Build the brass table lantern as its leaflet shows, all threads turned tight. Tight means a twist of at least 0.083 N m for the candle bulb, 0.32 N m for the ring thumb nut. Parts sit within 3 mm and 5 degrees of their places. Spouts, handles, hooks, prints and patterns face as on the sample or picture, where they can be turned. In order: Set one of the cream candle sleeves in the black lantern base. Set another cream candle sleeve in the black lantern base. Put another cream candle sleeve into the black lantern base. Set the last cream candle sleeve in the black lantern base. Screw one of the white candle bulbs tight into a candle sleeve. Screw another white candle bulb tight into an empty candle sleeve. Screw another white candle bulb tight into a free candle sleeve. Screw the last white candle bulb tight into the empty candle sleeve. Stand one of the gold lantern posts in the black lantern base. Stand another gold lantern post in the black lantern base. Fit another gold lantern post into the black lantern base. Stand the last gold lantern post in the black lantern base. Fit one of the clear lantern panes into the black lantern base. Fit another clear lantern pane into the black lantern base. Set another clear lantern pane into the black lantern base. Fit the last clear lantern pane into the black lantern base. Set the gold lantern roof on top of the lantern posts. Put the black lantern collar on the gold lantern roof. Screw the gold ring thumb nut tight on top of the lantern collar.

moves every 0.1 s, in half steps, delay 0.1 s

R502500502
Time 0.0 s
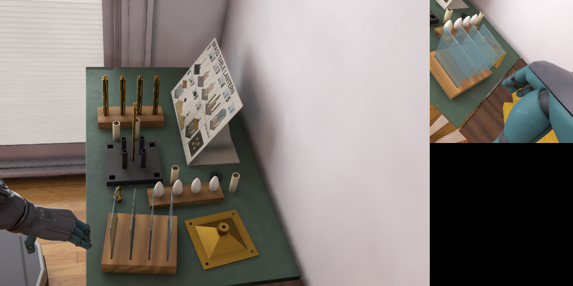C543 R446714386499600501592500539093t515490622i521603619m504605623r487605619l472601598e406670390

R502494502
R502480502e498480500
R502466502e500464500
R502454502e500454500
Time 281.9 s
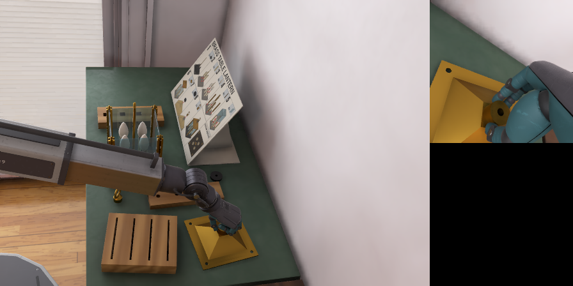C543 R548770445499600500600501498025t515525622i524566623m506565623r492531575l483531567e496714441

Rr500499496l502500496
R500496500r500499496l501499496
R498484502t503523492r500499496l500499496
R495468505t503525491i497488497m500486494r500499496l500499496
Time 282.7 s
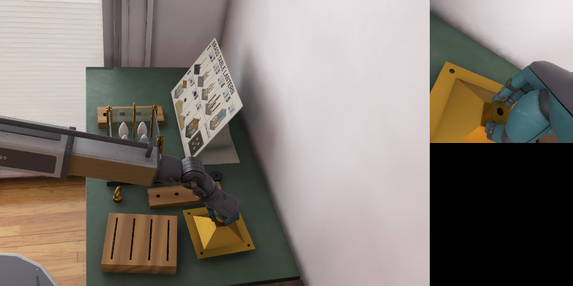C543 R543758450499600500600501497024t515525622i524565623m506564623r492528567l484530558e489701446

R439410554500502500500
R439410556
R437410555
R437412555500502502500
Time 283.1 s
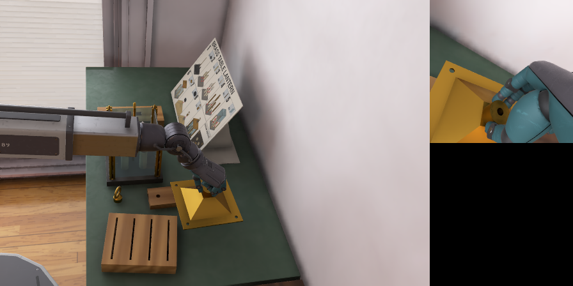C543 R530738462500600499600500496024t516525622i524565623m506564624r492528565l483531557e475685456

R437414557
R434414559
R434416561502500500500
R434420563
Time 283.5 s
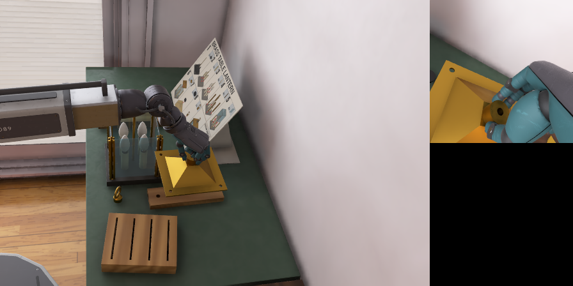C543 R515720475500600499600500495024t516526622i524565623m506564624r492528565l483531557e461670467

R432422565500502502500
R431426568
R429430570
R427434570
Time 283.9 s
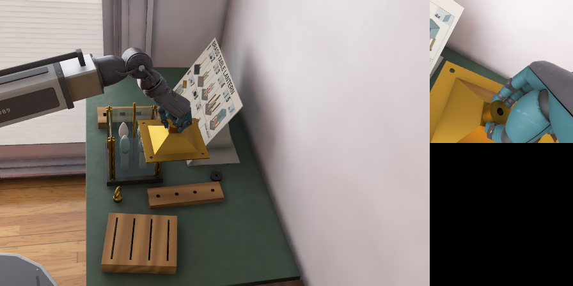C543 R499703489500600499600500494024t516525622i524565623m506564624r492528565l483531557e447657479

R426442572502502500500t501530488r500501498
R426450574502504500500
R431470566500508502500
R439490556500510502500
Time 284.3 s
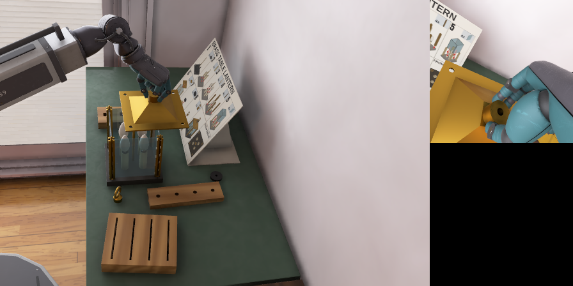C543 R483692505500600500600500491024t515526622i524565623m506564624r492529564l483531556e433649492

R451510545502510502500
R460524534502510502500
R479528519500508502500
R493526507
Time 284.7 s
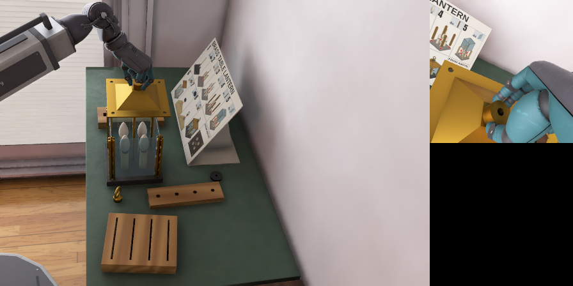C543 R472696515500600500599500483024t515526622i524565623m506565624r492529564l483531557e426653499

R500514500
R502502498
hold
hold
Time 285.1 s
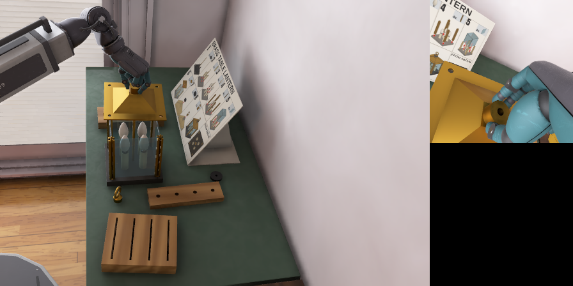C543 R471699515499600499598500482024t515526622i524565623m506565624r492529564l483531557e426655500

hold
hold
hold
R503496496
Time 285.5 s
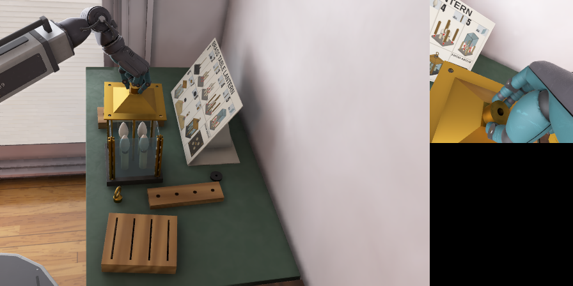C543 R471699515499600499598501482024t515526622i524565623m506565624r492529564l483531557e426655500

hold
hold
hold
R502498498
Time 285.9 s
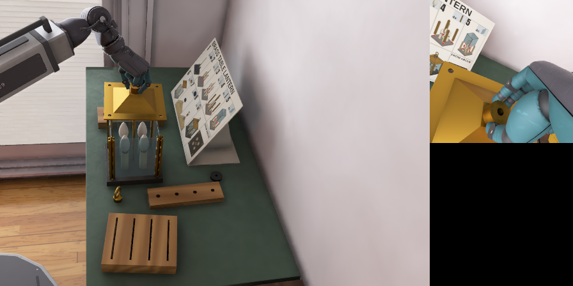C543 R471699515499600499598501482024t515526622i524565623m506565624r492529564l483531557e426654499

R502500498
R502500498
R502500498
R502500498
